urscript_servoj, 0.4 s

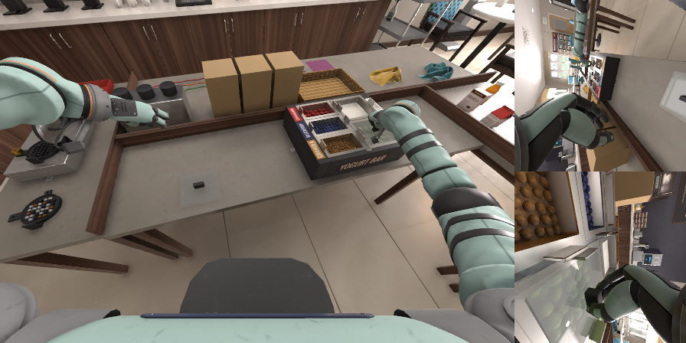R joints 45 47 -21 62 40 -59 0, 660 -490 128, 17 -61 -78, 96 29 -2, 12, tips 13 26 104, 18 51 105, 3 51 106. L joints 64 98 -52 126 105 -42 -29, 469 260 310, 56 12 -82, -21 98 0, 14, tips 13 -26 105, 20 -53 105, 5 -53 105. Torso joints 263. Base. Head 0 50. Camera 122 0 606, 56 0 -83, 0 -100 0
servoj([0.7936, 0.8235, -0.3595, 1.0809, 0.6963, -1.0336, 0.0024]) # right
rq_move(216) # right
set_thumb([0.013, 0.026, 0.104]) # right
set_index([0.018, 0.051, 0.105]) # right
set_middle([0.003, 0.051, 0.106]) # right
servoj([1.1143, 1.7075, -0.9161, 2.2062, 1.8397, -0.7376, -0.5103]) # left
rq_move(211) # left
set_thumb([0.013, -0.026, 0.105]) # left
set_index([0.020, -0.053, 0.105]) # left
set_middle([0.005, -0.053, 0.105]) # left
set_torso([0.263])
set_base([0.000, 0.000, 0.0000])
set_head([-0.0004, 0.8738])

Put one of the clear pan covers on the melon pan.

servoj([0.7936, 0.8230, -0.3599, 1.0794, 0.6965, -1.0330, 0.0017]) # right
rq_move(186) # right
set_thumb([0.013, 0.021, 0.104]) # right
set_index([0.018, 0.057, 0.105]) # right
set_middle([0.003, 0.057, 0.106]) # right
rq_move(210) # left
set_thumb([0.012, -0.026, 0.105]) # left
set_middle([0.005, -0.052, 0.105]) # left
set_head([-0.0017, 0.8729])
